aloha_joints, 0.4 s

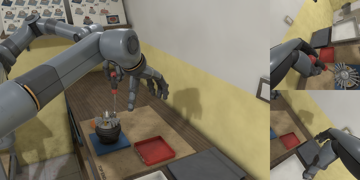R joints 69 111 -45 119 112 -65 13, 515 -336 417, 0 1 -100, 94 35 0, 96, tips 17 -13 122, 29 106 123, 6 107 125, -18 107 121. L joints 108 67 -87 113 109 -49 10, 549 13 354, 0 0 -100, -53 85 0, 30, tips 17 -24 124, 26 -70 124, 6 -71 124, -13 -40 67. Torso joints 723. Base. Camera 223 -862 738, 40 81 -43, 89 -45 -2
[1.892, 1.166, -1.512, 1.974, 1.897, -0.854, 0.183, 0.31, 0.017, -0.024, 0.124, 0.026, -0.070, 0.124, 0.006, -0.071, 0.124, -0.013, -0.040, 0.067, 1.196, 1.945, -0.780, 2.080, 1.948, -1.129, 0.219, 1.00, 0.017, -0.013, 0.122, 0.029, 0.106, 0.123, 0.006, 0.107, 0.125, -0.018, 0.107, 0.121, 0.723, 0.000, 0.000, 0.000]

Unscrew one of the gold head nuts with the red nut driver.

[1.988, 1.170, -1.629, 2.084, 1.597, -0.872, 0.773, 0.12, 0.018, -0.039, 0.120, 0.025, -0.062, 0.123, 0.006, -0.063, 0.122, -0.013, -0.040, 0.064, 1.196, 1.943, -0.780, 2.077, 1.947, -1.131, 0.218, 1.00, 0.017, -0.013, 0.122, 0.029, 0.106, 0.124, 0.006, 0.107, 0.125, -0.018, 0.107, 0.121, 0.723, 0.000, 0.000, 0.000]
